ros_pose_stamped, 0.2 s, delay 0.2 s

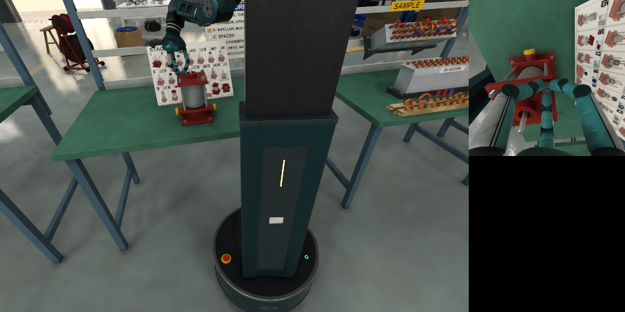R 418 382 989, 3 -2 -100, 90 -43 4, 12, tips 0 -14 153, 12 7 152, -13 8 152. Base. Camera -659 124 1328, 79 2 -62, 0 -100 -3
pose: {position: {x: 0.4176, y: 0.3815, z: 0.9887}, orientation: {x: 0.846, y: 0.532, z: 0.009, w: 0.016}}
gripper: {position: 0.0121}
thumb: {thumb_x: 0.0000, thumb_y: -0.0141, thumb_z: 0.1526}
index: {index_x: 0.0119, index_y: 0.0069, index_z: 0.1522}
middle: {middle_x: -0.0132, middle_y: 0.0076, middle_z: 0.1524}
base: {forward: 0.0000, left: 0.0000, turn_left: 0.000}

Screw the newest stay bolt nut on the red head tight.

pose: {position: {x: 0.4182, y: 0.3807, z: 0.9888}, orientation: {x: 0.898, y: 0.439, z: 0.007, w: 0.017}}
gripper: {position: 0.0000}
thumb: {thumb_x: 0.0000, thumb_y: 0.0032, thumb_z: 0.1434}
index: {index_x: -0.0072, index_y: -0.0042, index_z: 0.1393}
middle: {middle_x: 0.0071, middle_y: -0.0045, middle_z: 0.1393}
